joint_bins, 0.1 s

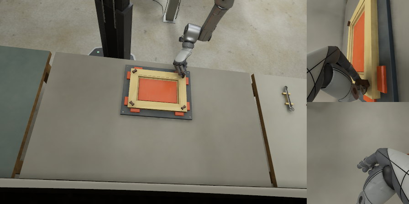R joints 38 23 -35 131 -11 -59 140, 607 -11 558, 44 88 17, 89 -45 2, 104, tips 9 -10 133, 25 112 135, 7 113 135, -11 113 131. L joints -46 95 -51 100 -81 -60 129, 127 642 53, 25 58 -78, -94 33 -6, 0, tips 17 -40 134, 18 -59 135, 7 -49 68, -11 -47 60. Torso joints 885. Base. Camera 772 671 955, -40 -9 -91, -49 86 14

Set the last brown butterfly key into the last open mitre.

128 128 128 128 128 128 128 255 128 128 128 128 128 128 128 128 128 128 128 128 128 128 128 128 128 128 128 0 128 128 128 128 128 128 128 128 128 128 128 128 128 128 128 128
